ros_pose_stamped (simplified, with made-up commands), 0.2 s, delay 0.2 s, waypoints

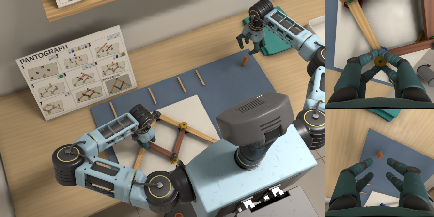R 559 -363 978, -1 0 -100, -91 -41 1, 28, tips 19 -22 131, 19 23 131, -19 23 131, -19 -23 131. L 369 190 899, -1 0 -100, -92 -39 0, 0, tips 21 3 130, 19 -9 132, -19 -2 129, -19 9 131. Base. Camera -139 309 2242, 41 -16 -90, -39 -92 -1
right_pose: {position: {x: 0.5590, y: -0.3630, z: 0.9777}, orientation: {x: 0.838, y: -0.545, z: -0.005, w: 0.003}}
right_gripper: {position: 0.0284}
right_thumb: {thumb_x: 0.0185, thumb_y: -0.0221, thumb_z: 0.1312}
right_index: {index_x: 0.0186, index_y: 0.0226, index_z: 0.1313}
right_middle: {middle_x: -0.0186, middle_y: 0.0226, middle_z: 0.1310}
right_ring: {ring_x: -0.0186, ring_y: -0.0226, ring_z: 0.1311}
left_pose: {position: {x: 0.3691, y: 0.1903, z: 0.8988}, orientation: {x: 0.834, y: -0.551, z: -0.003, w: 0.001}}
left_gripper: {position: 0.0000}
left_thumb: {thumb_x: 0.0207, thumb_y: 0.0027, thumb_z: 0.1297}
left_index: {index_x: 0.0186, index_y: -0.0092, index_z: 0.1319}
left_middle: {middle_x: -0.0186, middle_y: -0.0022, middle_z: 0.1292}
left_ring: {ring_x: -0.0186, ring_y: 0.0091, ring_z: 0.1308}
base: {forward: 0.0000, left: 0.0000, turn_left: 0.000}

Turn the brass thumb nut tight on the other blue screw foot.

right_pose: {position: {x: 0.5588, y: -0.3637, z: 0.9774}, orientation: {x: 0.837, y: -0.546, z: -0.004, w: -0.001}}
right_gripper: {position: 0.0287}
right_thumb: {thumb_x: 0.0190, thumb_y: -0.0220, thumb_z: 0.1309}
right_index: {index_x: 0.0186, index_y: 0.0233, index_z: 0.1312}
right_middle: {middle_x: -0.0186, middle_y: 0.0228, middle_z: 0.1307}
right_ring: {ring_x: -0.0186, ring_y: -0.0232, ring_z: 0.1311}
left_pose: {position: {x: 0.3685, y: 0.1890, z: 0.8998}, orientation: {x: 0.731, y: -0.682, z: -0.002, w: 0.002}}
left_gripper: {position: 0.0005}
left_thumb: {thumb_x: 0.0185, thumb_y: -0.0033, thumb_z: 0.1269}
left_index: {index_x: 0.0186, index_y: 0.0065, index_z: 0.1243}
left_middle: {middle_x: -0.0186, middle_y: 0.0057, middle_z: 0.1247}
left_ring: {ring_x: -0.0186, ring_y: -0.0038, ring_z: 0.1253}
base: {forward: 0.0003, left: 0.0003, turn_left: 0.000}
